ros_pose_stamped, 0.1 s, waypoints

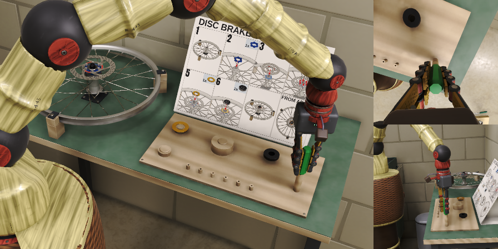R 340 -631 95, 1 0 -100, 7 -100 0, 21. Base. Camera -619 -385 969, 78 4 -63, 9 -99 4
pose: {position: {x: 0.3400, y: -0.6310, z: 0.0948}, orientation: {x: 0.999, y: 0.035, z: 0.003, w: 0.002}}
gripper: {position: 0.0208}
base: {forward: 0.0000, left: 0.0000, turn_left: 0.000}

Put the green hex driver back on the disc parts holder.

pose: {position: {x: 0.3401, y: -0.6314, z: 0.0954}, orientation: {x: 0.999, y: 0.035, z: -0.001, w: 0.000}}
gripper: {position: 0.0449}
base: {forward: 0.0006, left: 0.0006, turn_left: 0.000}
